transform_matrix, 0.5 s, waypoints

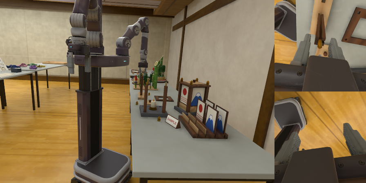R 238 -499 350, 0 0 -100, 0 -100 0, 94. L 138 447 240, 0 0 -100, 88 48 0, 40. Base. Camera 852 -1106 443, -43 88 -22, 89 45 5
right matrix: 1.000 0.000 -0.001 0.238 0.000 -1.000 0.001 -0.499 -0.001 -0.001 -1.000 0.350; gripper: 0.094
left matrix: -0.479 0.878 0.000 0.138 0.878 0.479 0.002 0.447 0.001 0.001 -1.000 0.240; gripper: 0.040
base: 0.000 0.000 0.000

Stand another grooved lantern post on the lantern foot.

right matrix: 1.000 0.000 -0.002 0.238 0.000 -1.000 0.001 -0.498 -0.002 -0.001 -1.000 0.350
left matrix: -0.479 0.878 0.001 0.137 0.878 0.479 0.006 0.447 0.005 0.004 -1.000 0.214
